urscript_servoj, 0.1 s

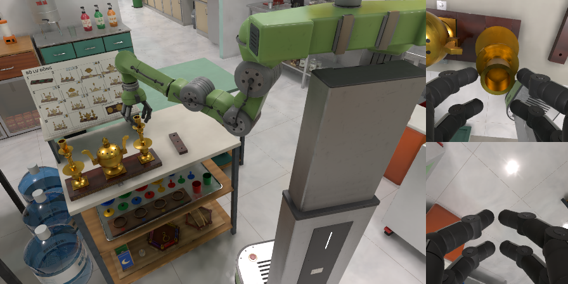R joints 44 -13 50 93 117 157 6, 388 -465 206, 22 -10 -97, 42 91 0, 3, tips 19 -10 146, 18 10 146, -18 10 147, -18 -10 147. L joints 51 16 78 14 128 138 -169, 404 596 253, 0 0 -100, 43 -90 0, 38, tips 19 27 147, 18 -27 147, -18 -22 146, -18 22 146. Torso joints 774. Base. Camera -648 470 901, 78 -14 -61, -20 -98 -3
servoj([0.7706, -0.2333, 0.8718, 1.6246, 2.0469, 2.7442, 0.0966]) # right
rq_move(248) # right
set_thumb([0.019, -0.010, 0.146]) # right
set_index([0.018, 0.010, 0.146]) # right
set_middle([-0.018, 0.010, 0.147]) # right
set_ring([-0.018, -0.010, 0.147]) # right
servoj([0.8924, 0.2708, 1.3656, 0.2511, 2.2266, 2.4143, -2.9422]) # left
rq_move(178) # left
set_thumb([0.019, 0.027, 0.147]) # left
set_index([0.018, -0.027, 0.147]) # left
set_middle([-0.018, -0.022, 0.146]) # left
set_ring([-0.018, 0.022, 0.146]) # left
set_torso([0.774])
set_base([0.000, 0.000, 0.0000])

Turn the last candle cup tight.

set_thumb([0.019, -0.010, 0.147]) # right
set_middle([-0.018, 0.010, 0.146]) # right
servoj([0.8776, 0.2604, 1.3342, 0.3146, 2.1868, 2.4549, -2.6937]) # left
rq_move(180) # left
set_thumb([0.018, 0.026, 0.147]) # left
set_middle([-0.018, -0.025, 0.146]) # left
set_ring([-0.018, 0.026, 0.147]) # left
set_base([0.000, 0.000, -0.0001])
